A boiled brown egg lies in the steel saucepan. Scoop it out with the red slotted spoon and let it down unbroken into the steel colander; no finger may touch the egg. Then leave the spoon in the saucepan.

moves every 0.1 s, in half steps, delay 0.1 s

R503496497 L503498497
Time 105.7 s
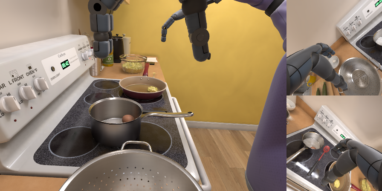C524 R531515410500600500400500501082t517489604i526592607m507592607e626480431 L503507295501600500600499500083t517511604i526408607m507408607e543484224

R504498499
R502500501498502500500
R504504507496508499500
R505510513493512498500e498516509
R506516517489516497500e497526513
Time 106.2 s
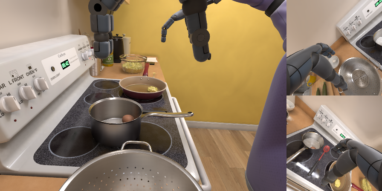C524 R531516410500600498400500503082t517489604i526592607m507592607e626480431 L503507295501600500600499500083t517511604i526408607m507408607e543484224

R507522521486520495500e498532515
R508528525483524492500e496534516
R506534523481526490500e494540518
R505542521479530489500e490546519
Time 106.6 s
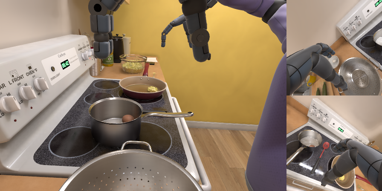C524 R532521415503599488402505518082t517489604i526592607m507592607e626487434 L503507295501600500600499500083t517511604i526408607m507408607e543484224

R503550520478532487500e486552520
R500554516478534485500e482556519
R497558511480534485500e473558517
R493564504479534483500e471558516
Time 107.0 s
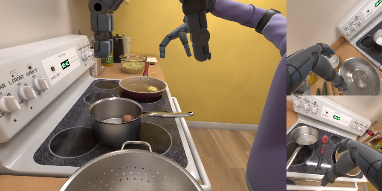C524 R532532419507595470409519538082t517489604i526592607m507592607e624497438 L503507295501600500600499500083t517511604i526408607m507408607e543484224

R489564497481534480500e464554513
R487564489484534479500e453554510
R483564482488534476500e446552507
R478560479494532477500e441546503
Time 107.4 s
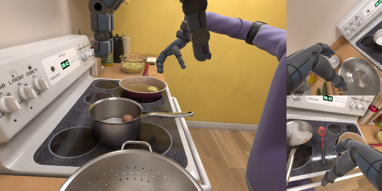C524 R530547419511588454426538555082t517489604i526592607m507592607e617509441 L503507295501600500600499500083t517511604i526408607m507408607e543484224

R477554475498530478500e435540498
R476548471503530479500e433536496
R474542471508530482500e432528493
R473534474514528484500e429510489
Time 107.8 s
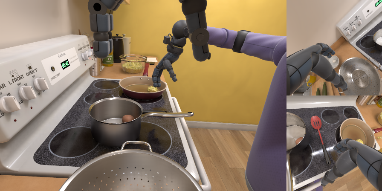C524 R524559414515585449448551569082t517489604i526592607m507592607e605517441 L503507295501600500600499500083t517511604i526408607m507408607e543484224

R473524476519528485500e430498485 L501498498
R472516480524530488500e429492481
R476510486527526491500e432492478
R479504491528524495500e441488478
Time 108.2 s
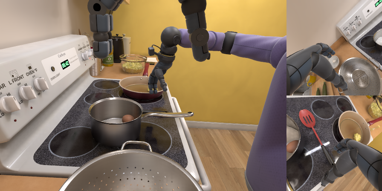C524 R518566409514589457470545584082t517489604i526592607m507592607e590518438 L503507295501600500600499500083t517511604i526408607m507408607e543484224

R478494495529524499500e445482477
R477488500528522503500e453478479
R480484503528520505500e460476479
R484480504526518506500e464480480
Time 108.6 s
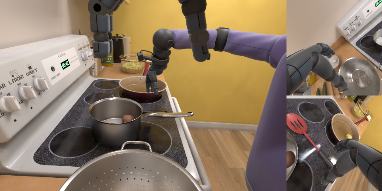C524 R512566409509596474486527595082t517489604i526592607m507592607e580514433 L503508295501600500600499500083t517511604i526408607m507408607e543484224

R486478503524516506500e468480481
R489480505520512505500e473480482
R491480504516510506500e482480488
R495486503514508505500e485484489
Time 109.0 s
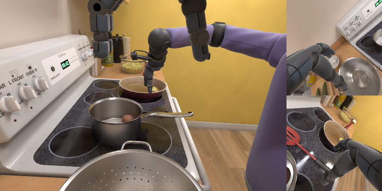C524 R509562411503600491497509600082t517489604i526592607m507592607e574510430 L503507295501600500600499500083t517511604i526408607m507408607e543484224

R497490503509506504500
hold
R504496499502500500500
R503496497
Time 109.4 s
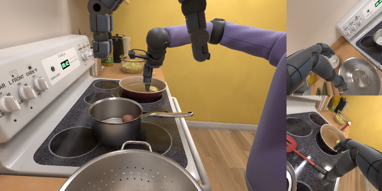C524 R507560412500600498501502600082t517489604i526592607m507592607e572508428 L503507295501600500600499500083t517511604i526408607m507408607e543484224

hold
hold
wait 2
R505494497
R505494495
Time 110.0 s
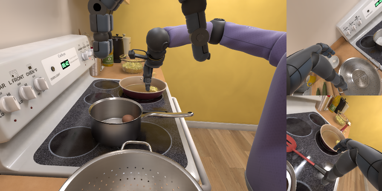C524 R507560412500600498501502600082t517489604i526592607m507592607e572507428 L503507295501600500600499500083t517511604i526408607m507408607e543484224

hold
hold
hold
R500520500t500508501i500492500m500492500
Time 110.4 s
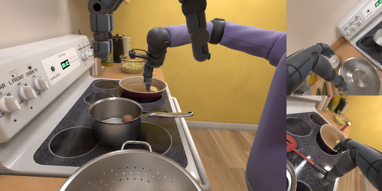C524 R508560412500600498501502600082t517489604i526592607m507592607e572507428 L503507295501600500600499500083t517511604i526408607m507408607e543484224

R499544502t500511501i500488500m500488500
R497558503t500511501i500488500m500488500
R496564501500500502500t500513500i500488500m500488500
R500564498t500513500i500488500m500488500
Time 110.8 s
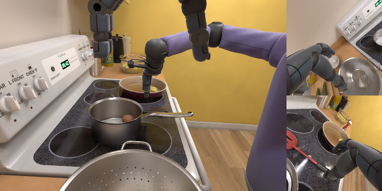C524 R507570412501600498501502600065t517500606i526581607m507581607e571510428 L503507295501600500600499500083t517511604i526408607m507408607e543484224

R502558500t500511500i500489500m500489500
R502548500t500508500i500495500m500497500e488514493
R501538498t500503500i500496500m500496500e487510491
R501518498t500508499i500494499m500497499
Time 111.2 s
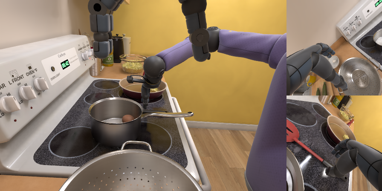C524 R506582413500600499501501600042t517512606i526570607m507570607e569515427 L503508295501600500600499500083t517511604i526408607m507408607e543484224

R503504497t500499500i500499500m500499500
Rt500508499i500493499m500496499
Rt500497500i500501500m500501500
hold
hold
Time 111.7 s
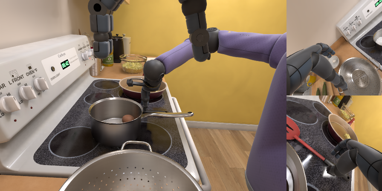C524 R506584413500600498501502600033t517517605i526566606m507566606e569516427 L503507295501600500600499500083t517511604i526408607m507408607e543484224

hold
R502494500
hold
hold
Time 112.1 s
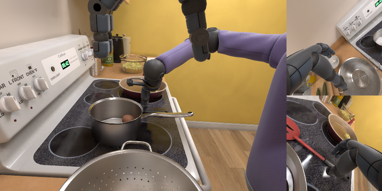C524 R506584413500600498501502600039t517513605i526568606m507568606e569516427 L503507295501600500600499500083t517511604i526408607m507408607e543484224

hold
R501500498t500503500i500498500m500499500
R501504496t501511499i500493499m500496500
R501508496t500504500i500497500m500499500
R501508498t501513498i500491498m500495499
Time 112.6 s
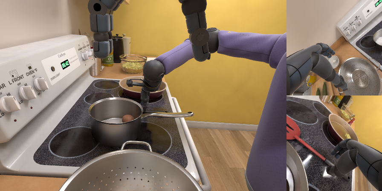C524 R506585412500600498501502600032t517518605i526565606m507565606e568516426 L503507295501600500600499500083t517511604i526408607m507408607e543484224

R503508497t500497501i500500501m500500501
R503508497
R501508498t499493501i500502501m500502501
R502508500
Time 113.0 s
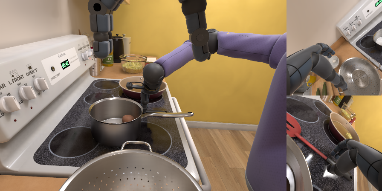C524 R506588412500600499501501600030t517518606i526564607m507564607e568517426 L503507295501600500600499500083t517511604i526408607m507408607e543484224

R502508500
R501508498
R503508497
R503508497
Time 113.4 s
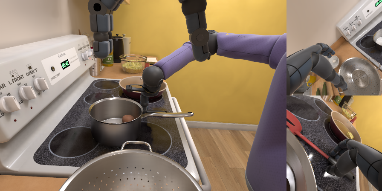C524 R506590412500600498501502600033t517516605i526564607m507564607e567518426 L503507295501600500600499500083t517511604i526408607m507408607e543484224

R501508498
R501496498
hold
hold
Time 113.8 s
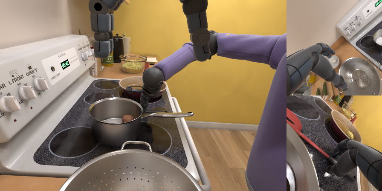C524 R506591412500600499501501600033t517516605i526564607m507564607e567519425 L503507295501600500600499500083t517511604i526408607m507408607e543484224

hold
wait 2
R502498500t500503500i500497500m500497500
R502500500t500506500i500495500m500495500
Ri500495500m500495500
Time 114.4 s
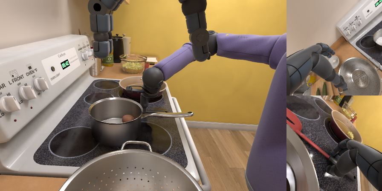C524 R506591412500600499501501600031t517517605i526563607m507563607e567519426 L503507295501600500600499500083t517511604i526408607m507408607e543484224

Rt500505500i500495500m500495500
Rt500504500i500495500m500495500
Rt500504500i500495500m500495500
Ri500495500m500495500
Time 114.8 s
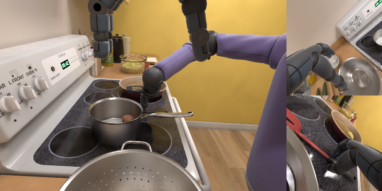C524 R506591413500600499501501600019t517522606i526557606m507557606e567519426 L503507295501600500600499500083t517511604i526408607m507408607e543484224

Rt500499500i500495500m500501500
Ri500495500m500501500
Ri500495500
hold
Ri500495500
Ri500494500
R503498495498500500500t500502500i500499500m500499500
R503490495499500502500t501512497i500492497m500496498
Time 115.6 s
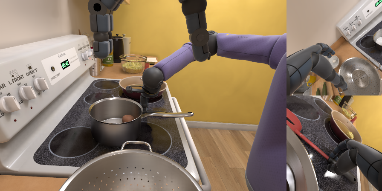C524 R506591413500600499501501600018t517521606i526554607m507555607e567519426 L503507295501600500600499500083t517511604i526408607m507408607e543484224

R503478497500500506500t502522493i500486494m500492497
R505462503500498506500t503528490i500482491m500490496
R506452507501494504500t502526490m500490496
R507440521500486502500i500482491
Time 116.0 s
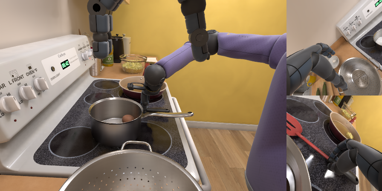C524 R506587413497600498500502600013t517524605i526553606m507553606e569518427 L503507295501600500600499500083t517511604i526408607m507408607e543484224

R509432535500476500500
R510436547500468500500m500489496
R507444552500464500500
R503452553500462500500
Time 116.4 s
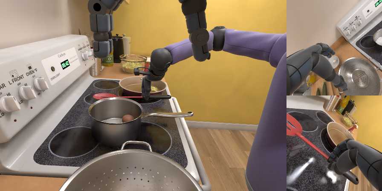C524 R508575420497600498484502599013t517525605i526553606m507553606e579514433 L503507295501600500600499500083t517511604i526408607m507408607e543484224

R497458552501462498500
R492460550503464495500
R487458547504464493500
R482456544504464493500
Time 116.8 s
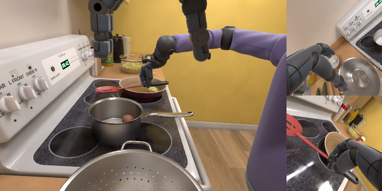C524 R507566431500600498458502591013t517525605i526553607m507553607e589513437 L503507295501600500600499500083t517511604i526408607m507408607e543484224

R477456541506464492500
R474456536508464492500e487484497
R471456532510464489500e480482493
R468456527510464489500e472482487
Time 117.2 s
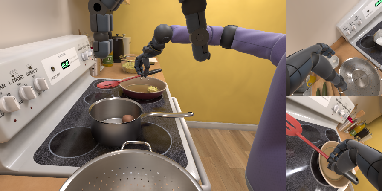C524 R502557441507600503436502576013t517525605i526553607m507553607e590511437 L503507295501600500600499500083t517511604i526408607m507408607e543484224

R465460523510464491500e469484485
R462460520513464493500
R458460515513464493500
R457462509513464493500
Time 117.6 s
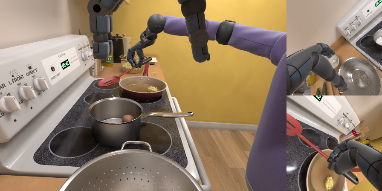C524 R494549447512598513418503557013t517525605i526553607m507553607e585508435 L503508295501600500600499500083t517511604i526408607m507408607e543484224

R458466505513466493500
R457468501513466495500
R453468495514466497500
R454470491516464496500
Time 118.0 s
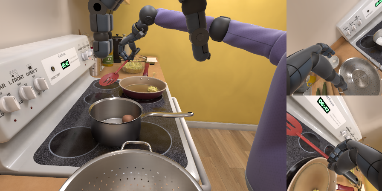C524 R484542449513596525406504534013t517525605i526553607m507553607e576505430 L503507295501600500600499500083t517511604i526408607m507408607e543484224

R455472485516464498500
R455470478514466498500
R459470475515466500500
R459470469516466500500
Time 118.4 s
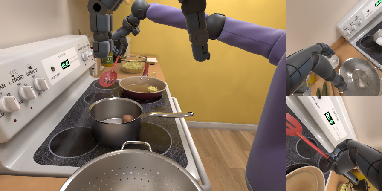C524 R474537447507592538401504510013t517525605i526553607m507553607e568503424 L503507295501600500600499500083t517511604i526408607m507408607e543484224

R463470466517466502500
R465470459517466502500e472486472
R466470457517466502500
R469468452517466504500
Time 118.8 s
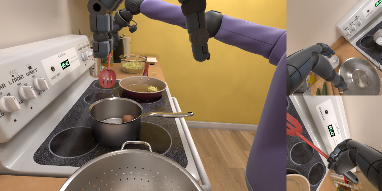C524 R464531441496587549401504484013t517525605i526553607m507553607e562501419 L503507295501600500600499500083t517511604i526408607m507408607e543484224

R477474452516468504500
R488482468509480504500
hold
R503496497
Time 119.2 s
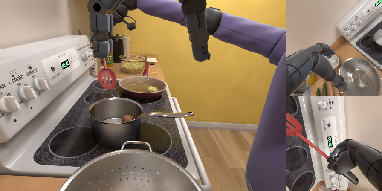C524 R458526433483581556407505464013t517525605i526553607m507553607e560499416 L503507295501600500600499500083t517511604i526408607m507408607e543484224

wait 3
R505496497
Rt501524491
R505496497
hold
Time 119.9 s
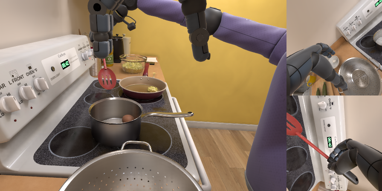C524 R458526433482581556407504464013t517525605i526553607m507553607e560499417 L503507295501600500600499500083t517511604i526408607m507408607e543484224

hold
R495486472507486502500
R489476447514472507500
R488472435517468510500
R492474436517468510500
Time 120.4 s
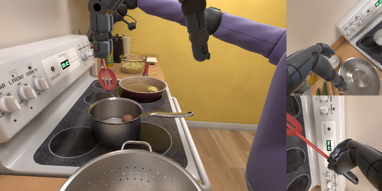C524 R456524428475578557411505455013t517525605i526553607m507553607e560499417 L503507295501600500600499500083t517511604i526408607m507408607e543484224

R496476437515468511500
R503478437515468511500e505494505
R508480442513470511500
R510482450511474510500
